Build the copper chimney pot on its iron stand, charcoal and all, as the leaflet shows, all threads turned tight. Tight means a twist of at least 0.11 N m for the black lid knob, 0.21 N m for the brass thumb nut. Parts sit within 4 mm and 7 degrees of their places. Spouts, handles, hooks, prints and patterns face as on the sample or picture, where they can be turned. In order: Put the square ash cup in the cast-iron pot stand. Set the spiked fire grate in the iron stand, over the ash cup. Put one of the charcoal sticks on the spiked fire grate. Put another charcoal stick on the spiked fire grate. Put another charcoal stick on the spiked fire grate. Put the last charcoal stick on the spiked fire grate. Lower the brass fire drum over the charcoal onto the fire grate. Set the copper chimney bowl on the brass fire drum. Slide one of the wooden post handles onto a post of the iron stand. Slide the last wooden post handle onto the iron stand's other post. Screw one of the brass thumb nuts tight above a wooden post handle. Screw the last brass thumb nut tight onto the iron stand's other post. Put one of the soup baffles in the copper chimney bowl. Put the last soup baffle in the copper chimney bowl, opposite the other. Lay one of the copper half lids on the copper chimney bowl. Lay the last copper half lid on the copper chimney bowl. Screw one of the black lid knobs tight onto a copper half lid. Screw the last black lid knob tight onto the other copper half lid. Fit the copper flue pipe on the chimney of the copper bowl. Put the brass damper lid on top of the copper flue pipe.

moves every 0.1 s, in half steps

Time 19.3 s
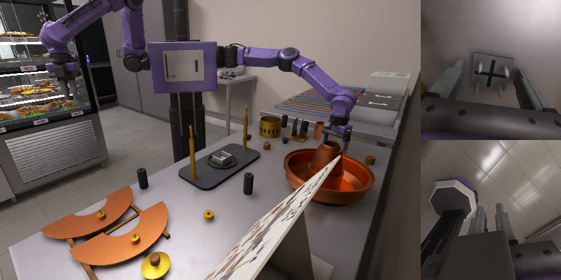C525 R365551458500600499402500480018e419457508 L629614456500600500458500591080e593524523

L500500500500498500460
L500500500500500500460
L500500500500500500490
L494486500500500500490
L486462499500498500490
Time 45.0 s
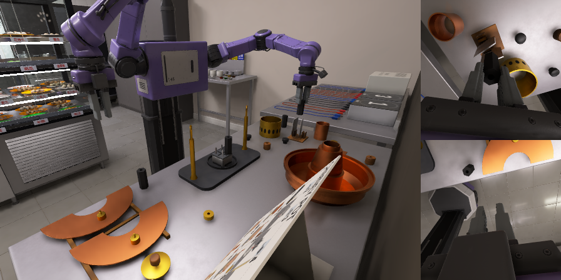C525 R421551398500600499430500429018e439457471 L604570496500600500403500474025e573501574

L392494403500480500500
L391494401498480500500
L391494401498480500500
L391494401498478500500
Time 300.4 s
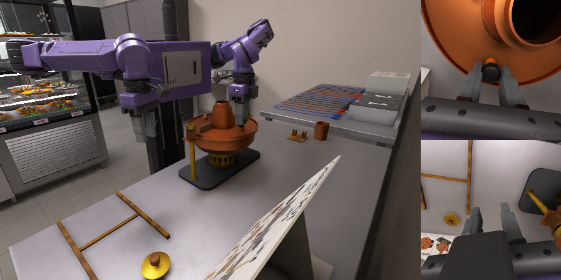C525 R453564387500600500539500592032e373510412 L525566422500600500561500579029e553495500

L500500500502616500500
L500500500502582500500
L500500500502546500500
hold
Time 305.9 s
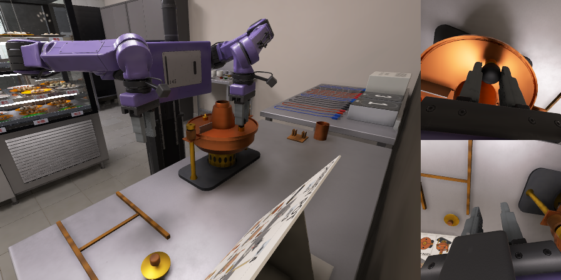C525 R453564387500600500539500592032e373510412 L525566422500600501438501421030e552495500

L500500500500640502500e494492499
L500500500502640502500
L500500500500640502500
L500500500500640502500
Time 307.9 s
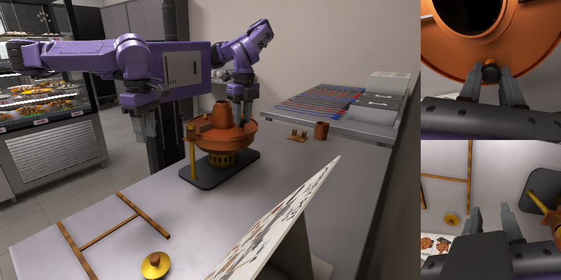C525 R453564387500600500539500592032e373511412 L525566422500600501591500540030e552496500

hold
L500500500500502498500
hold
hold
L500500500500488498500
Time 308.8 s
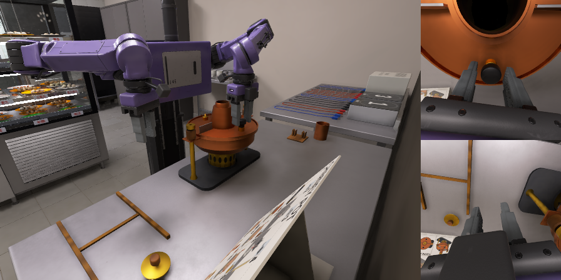C525 R453564387500600500539500592032e373511412 L525566422501600501577499564043e552496499

L500498500500360498500
L500500502500356498500e498496500
L500500502500356498500
L500500502500354498500
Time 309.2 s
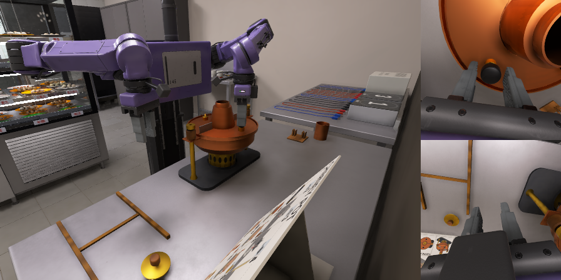C525 R453564387500600500539500592032e373511412 L525566422500600502509498600043e552495499

L500500500498354498500
L500500500498354498500
L500500500498356498500
L500500500500356498500
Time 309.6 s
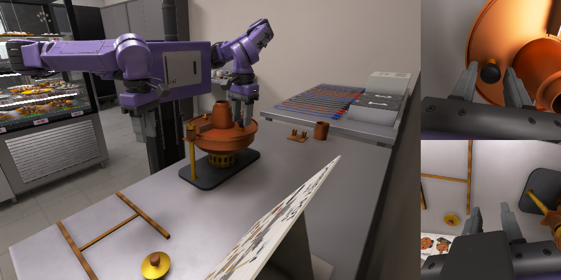C525 R453564387500600500539500592032e373511412 L525566422500600501434499575043e552495500

L500500500500354498500
L500500500500354498500e496494498
L500500500500354498500
L500498500500356498500
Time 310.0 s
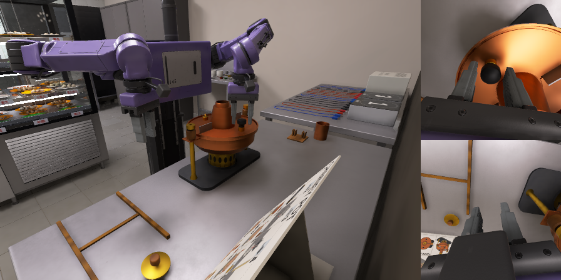C525 R453564387500600500539500592032e373510412 L525566422500600502400500503043e552495499

L500500500500356498500
L500500502500354498500
L500500502500354496500
L500500502500354496500
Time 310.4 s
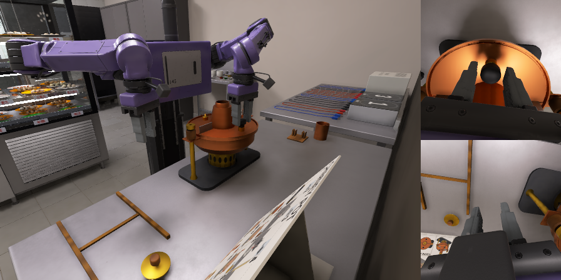C525 R453564387500600500539500592032e373510412 L525566422500600501429501430043e552495499

L500500500500354498500
L500500500500354498500
L500500500500360498500
L500500500500388498500
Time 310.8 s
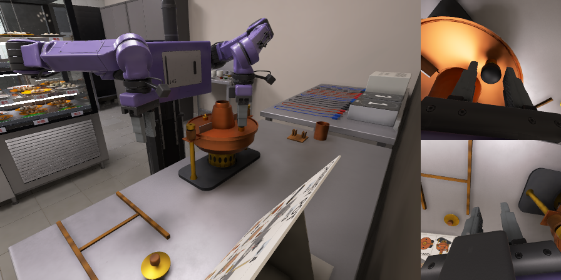C525 R453564387500600500539500592032e373510412 L525566422500600502502502400043e552495499

L500500500500422498477
L500500500500468500500
L500498500500510500500
L500500500500558500500
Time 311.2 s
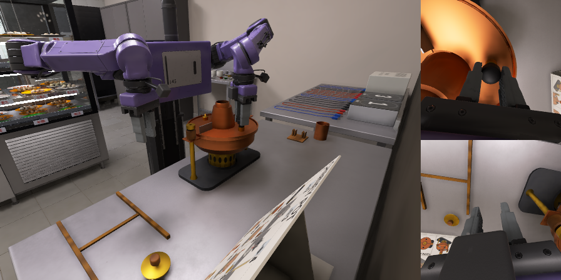C525 R453564387500600500539500592032e373510412 L525566422500600502532502405030e552495499

L500500500498596502500
L500500500498620502500
L500500500500630502500
L500500500500634502500
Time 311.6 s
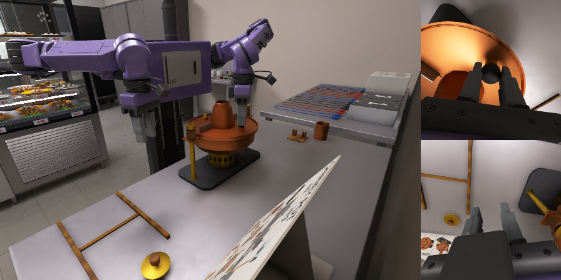C525 R453564387500600500539500592032e373510412 L525566422501600502474502403030e552495499

L500500500500636502500
L500500500500636504500
L500500500500634504500
L500500500500634504500
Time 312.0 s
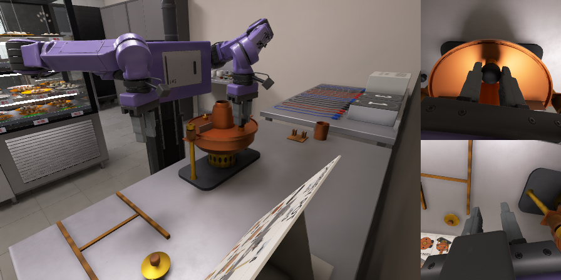C525 R453564387500600500539500592032e373510412 L525566422501600502415502448030e552495499

L500500500500634504500
L500500500500634504500
L498500500500634504500
L498500500500634504500
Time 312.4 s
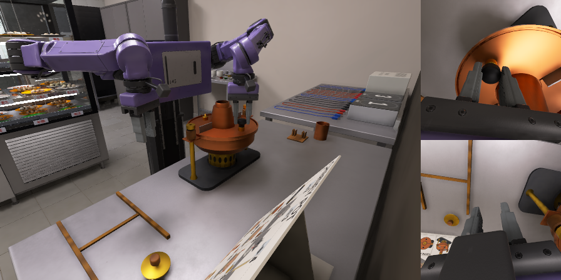C525 R453564387500600500539500592032e373510412 L525566422501600501402501520030e552495499

L498500500500634504500
L500500502502634504500
L500500502502634504500
L500500502502634502500
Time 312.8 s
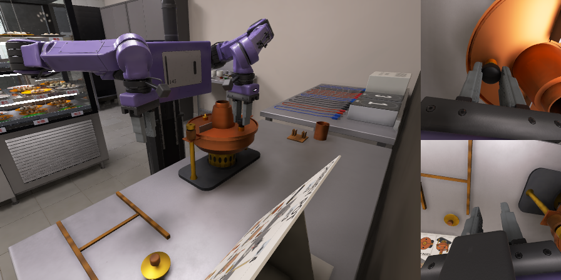C525 R453564387500600500539500592032e373510412 L525566422501600501442500581030e552495500

L500500502502632502500
L500500502502616502500
L500502502502596502500
L500502502502576502500
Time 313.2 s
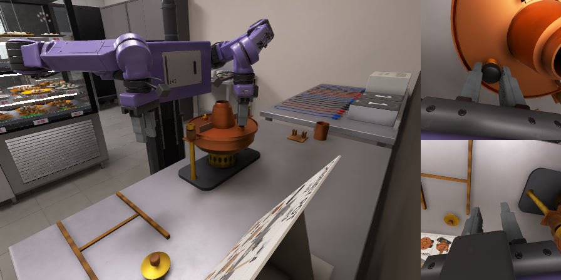C525 R453564387500600500539500592032e373510412 L525566422500600501504499600030e553496500

L498500502502564500500
L498500502502554500500
L498500502502544500500
L498500502500530500500
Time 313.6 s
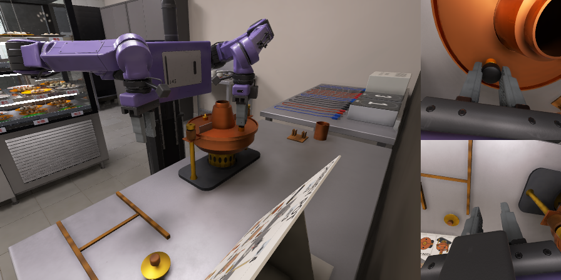C525 R453564387500600500539500592032e373510412 L525566422501600501535499594030e552496499

hold
L500500502500508500500
hold
hold
hold
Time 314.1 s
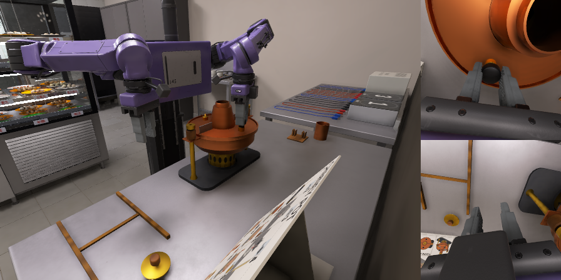C525 R453564387500600500539500592032e373510412 L525566422501600501541499591029e552496500

L500500502502508500500
L500500502502516500500
L498500502500524500500
L498500502500530500500
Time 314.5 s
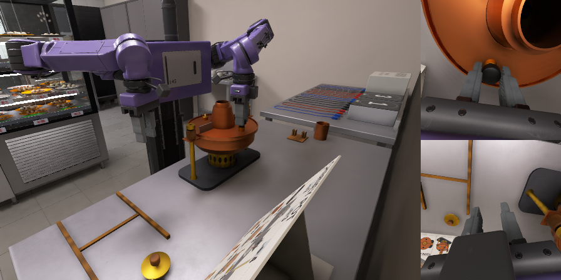C525 R453564387500600500539500592032e373510412 L525566422501600501548499588030e552496499

L500500502500532502500
L500500502502530502500
L502502500500526502500
L500502500500522500500
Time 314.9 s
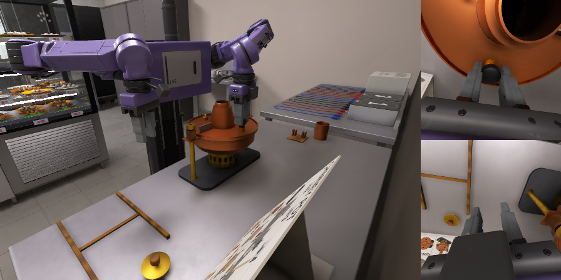C525 R453564387500600500539500592032e373510412 L525566422500600501561499579030e552496499

L500502500500516500500
hold
hold
hold
hold
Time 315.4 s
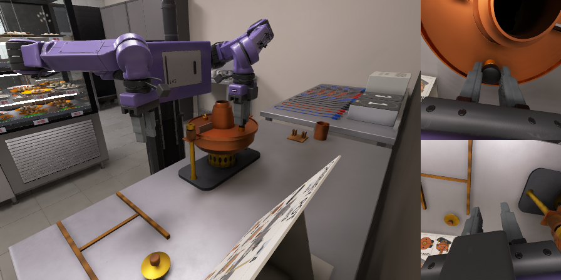C525 R453564387500600500539500592032e373510412 L525566422500600501564499576029e552496499

L500502502500502500513
hold
hold
hold
L500484502
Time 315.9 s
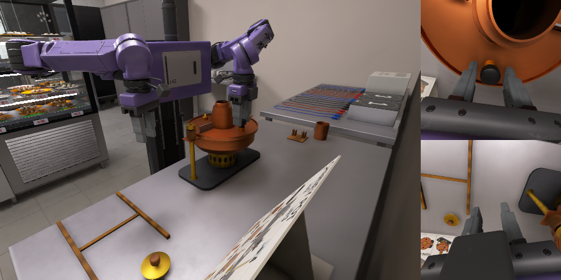C525 R453564387500600500539500592032e373510412 L525566423500600501565499576042e552496500

L500462504500496500500
L506440522500488500500
L512428549500474500500e518450551
L517432579500464500500
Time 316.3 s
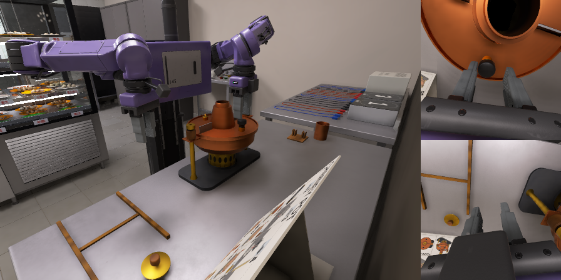C525 R453564387500600500539500592032e373510412 L525559425500600501561499579042e554491503

L520444597500456500500
L523462606500452500510
L523476608500450500500
L523490608500450500500
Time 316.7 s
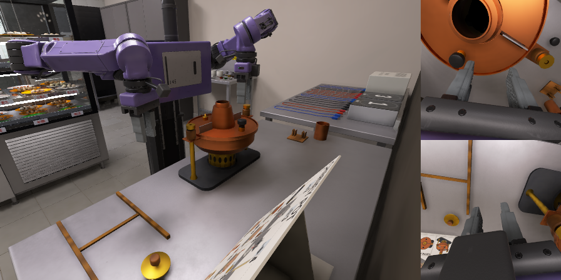C525 R453564387500600500539500592032e373511412 L529551441500600500539500592052e561485518

L521502609502448500500
L521510609502448500500
L523516610502448500500
L523520610500450500500
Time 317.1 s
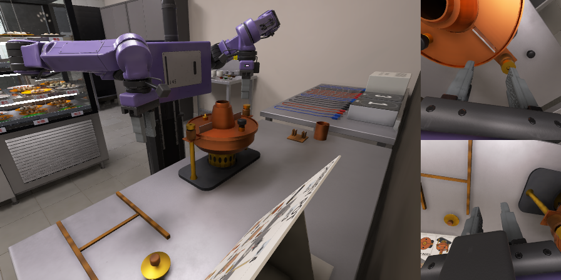C525 R453564387500600500539500592032e373511412 L533552458500600500511500599052e568485534

L523522608500450500500
L523530608500450500500
L521540609502450500500
L520564599502454500500
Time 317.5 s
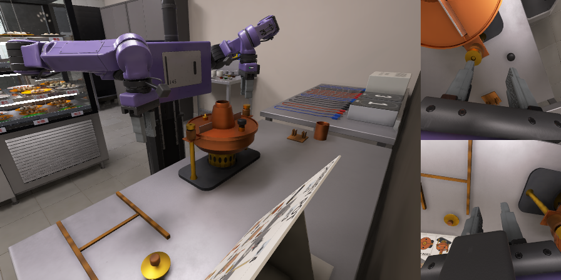C525 R453564387500600500539500592032e373511412 L537556476500600500483500599052e572489551

L515594579502464500500
L511608555502474500500
L505600532
L501572514
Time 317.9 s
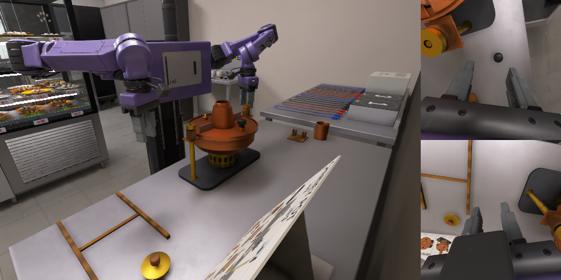C525 R453564387500600500539500592032e373511412 L539572486500600500467500594052e575497559

L499540506500498500500
L498518502
hold
hold
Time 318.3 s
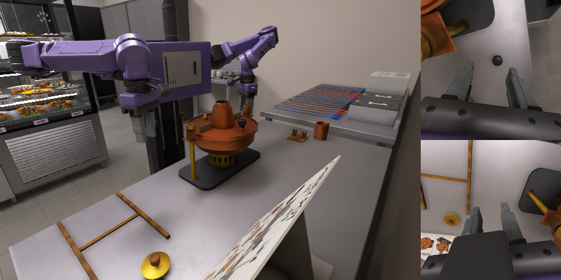C525 R453564387500600500539500592032e373511412 L539577487500600500466500594052e576498559

hold
hold
hold
B501500505
B503500519
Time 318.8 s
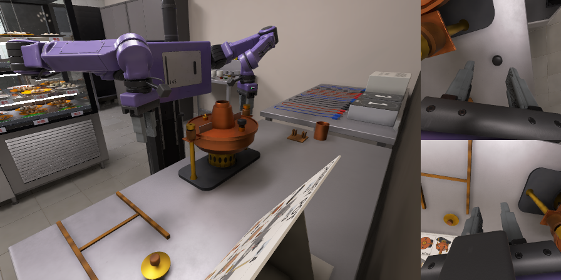C525 R454564387500600500538500593032e373511411 L539577488500600500465500594052e576498559

R502500500 B506500537
L504500502 B508500547
R506500501 B508500543
B505500528
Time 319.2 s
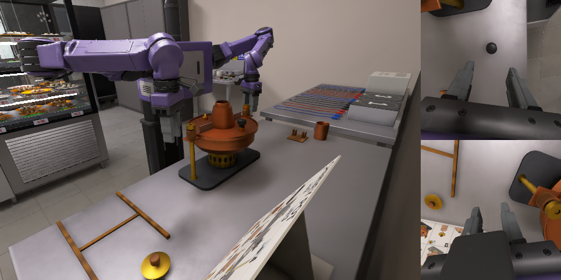C525 R474564387500600500527500596032e389511401 L546577497500600500454500589052e573498571

hold
R492500499 L494498499
hold
hold
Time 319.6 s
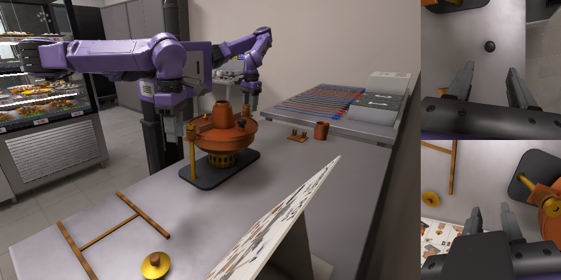C525 R474564387500600500526500597032e391511400 L545577497500600500454500589052e572498573

hold
hold
hold
hold
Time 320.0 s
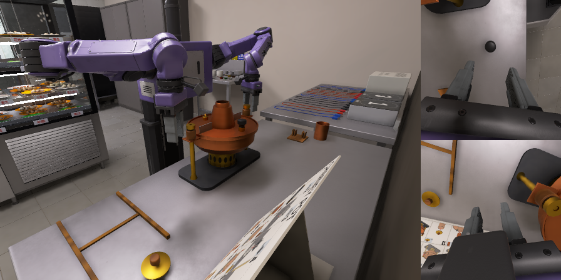C525 R474564387500600500526500597032e391511400 L545577497500600500454500589052e572498573

L498522500
L500550500
L500586500
L500608500
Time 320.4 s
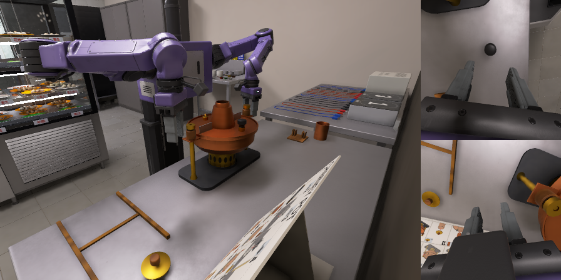C525 R474564387500600500526500597032e391511400 L545585497500600501454499589052e574500571

L498606500
L498588500
L500554500
L500526500
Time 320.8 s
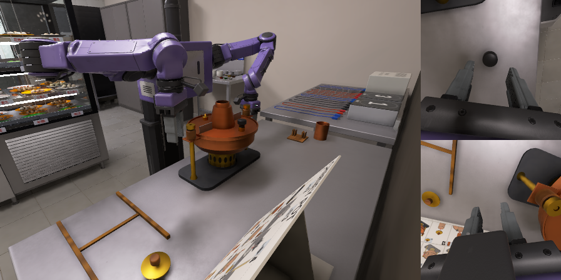C525 R474564387500600500526500597032e391511400 L545599497500600501454499589052e576505565

hold
hold
hold
L500516500
L500532500
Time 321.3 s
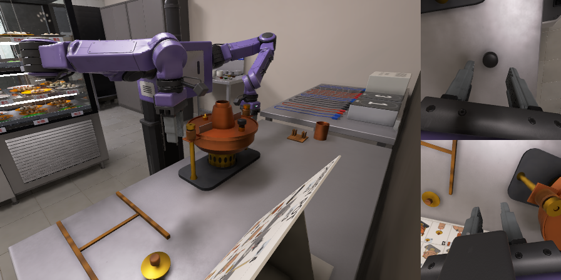C525 R474564387500600500526500597032e391511400 L545600497500600500454500589052e576506565

L500548500
L500552500
L500550498
L500544500
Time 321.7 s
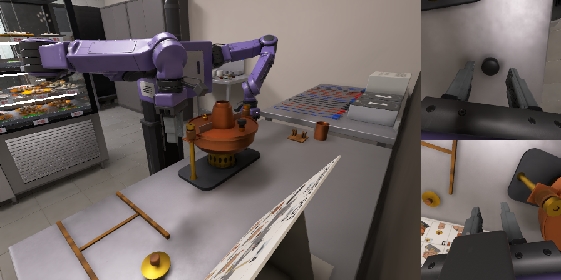C525 R474564387500600500526500597032e391511400 L545608497500600501454499589052e577509561

L500534500
L500524500
L500512500
hold
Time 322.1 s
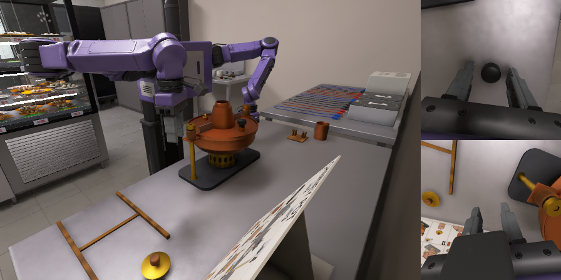C525 R474564387500600500526500597032e391511400 L545612497500600500454500589052e578512559

hold
hold
L500500500498500500460
L500500500498500500460
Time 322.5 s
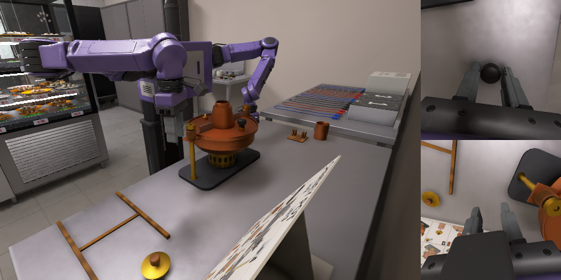C525 R474564387500600500526500597032e391511400 L545612497500600500454500589030e578512559

L500500500500500500464
hold
L498484498
L496456496500498500500
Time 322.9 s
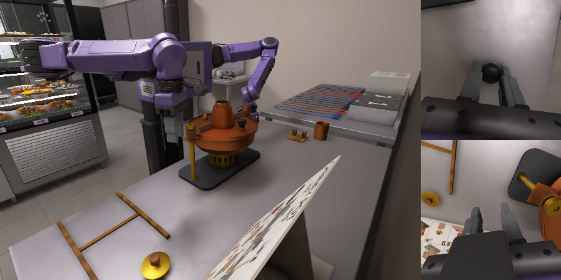C525 R474564387500600500526500597032e391511400 L545611497500600500454500589029e578512559

L485422487500492500500
L472396476500484500500
L457380465500476500500e491456491
L448374458500470500500
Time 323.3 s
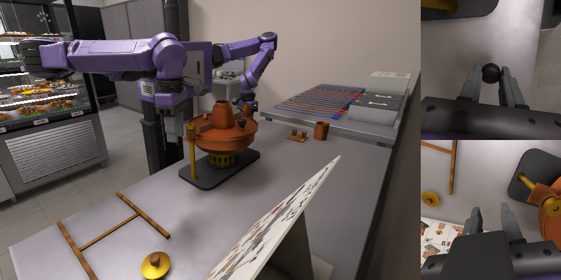C525 R474564387500600500526500597032e391511400 L541595493500600500446500584029e576505560

L444374452500468500500
L442374451500466500500
L437378447500464500500
L431382443500462502500
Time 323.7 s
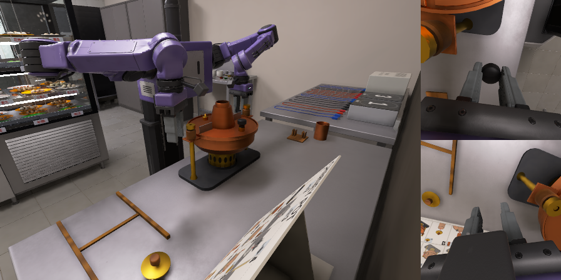C525 R474564387500600500526500597032e391511400 L531575485501600500431501572029e574497554

L425398438500458502500
L418420433500454502500
L416442427500450500500
L414458425500450500500
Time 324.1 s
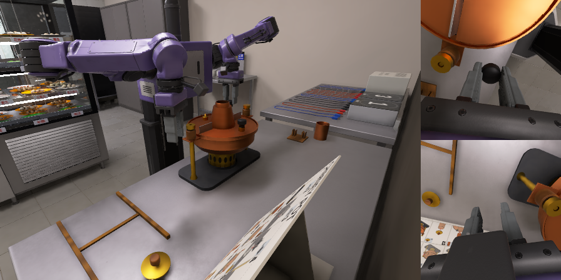C525 R474564387500600500526500597032e391511400 L518562474501600500414500552029e569490541

L412466425498450500500
L412470427498450502500
L412472427498450502500
L414472427498450502500
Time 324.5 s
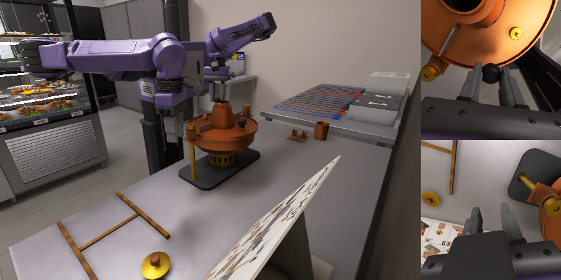C525 R474564387500600500526500597032e391511400 L504557462500600500403500526029e561487524

L422476432498454500500
L435480445498462500500
L455486462498474500500
hold
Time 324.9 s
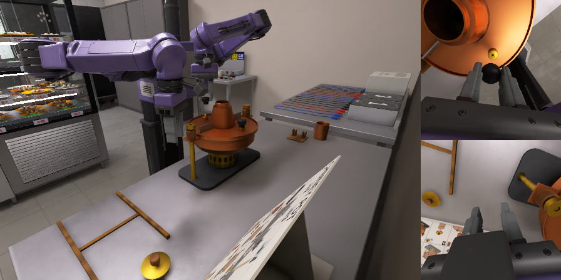C525 R474564386500600500526500597032e391511400 L494554454501600500400501506029e553486513

L491496491
L498498498500498500500
L500500500
L500500500
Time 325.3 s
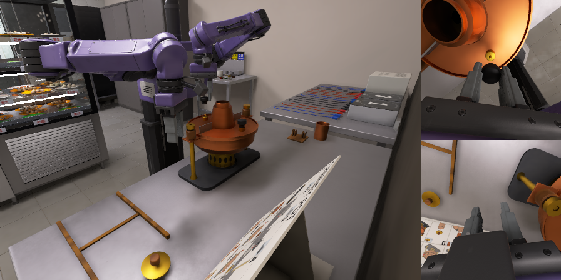C525 R474564387500600500526500597032e391511400 L493553453500600500400500504029e551486512

L500504500
L502518500498500500500
L502536500
L502546500
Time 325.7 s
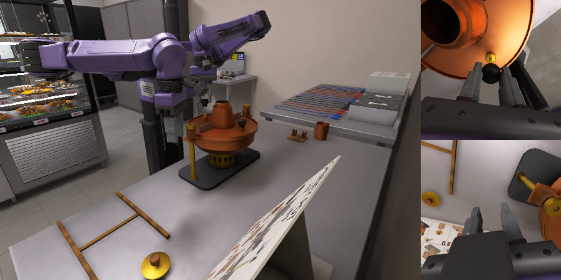C525 R474564387500600500526500597032e391511400 L493557453500600499400500504029e552487512

L500548500
L500538500
L500526500
L500518500
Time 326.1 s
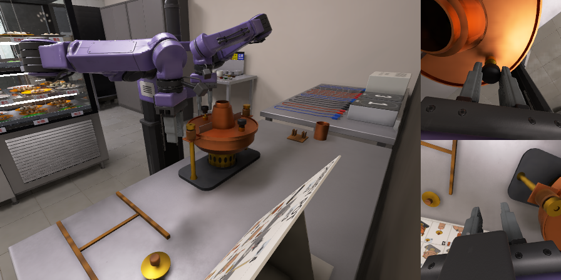C525 R474564387500600500526500597032e391511400 L493563453500600499400500504029e553490510

L500514500
hold
hold
hold
hold
